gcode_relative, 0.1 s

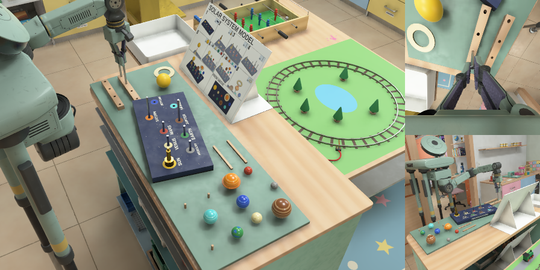R 644 313 140, 0 0 -100, -100 -8 0, 6. Base. Camera -17 -914 1029, 48 55 -69, 75 -66 0

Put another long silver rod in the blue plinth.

G91 G1 X0.4 Y-4.1 Z12.7 A0.0 B0.0 C0.0 S0.0
